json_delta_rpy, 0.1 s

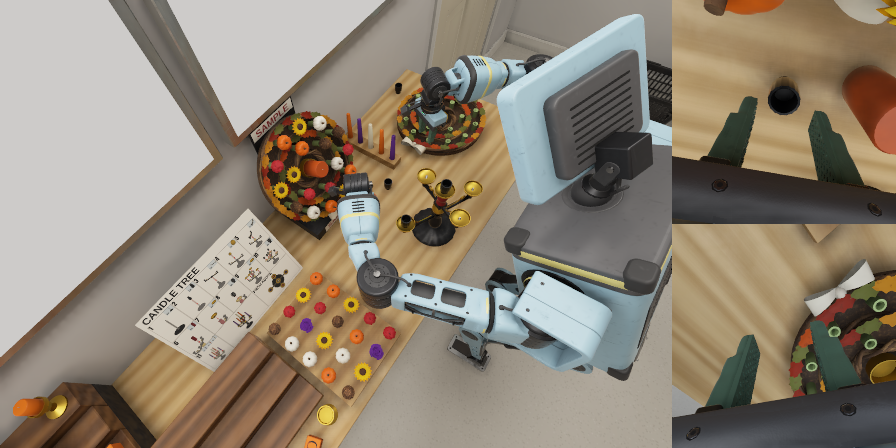R 570 -194 178, 0 1 -100, 90 -44 -1, 44. L 595 164 76, 0 1 -100, -1 -100 -1, 45. Base. Camera 229 580 1113, 36 -30 -88, -78 -62 -11

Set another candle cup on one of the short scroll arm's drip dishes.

{"left": {"position": {"x": 0.2, "y": -0.3, "z": -3.1}, "rotation": {"roll": 0.0, "pitch": 0.0, "yaw": 0.3}}}
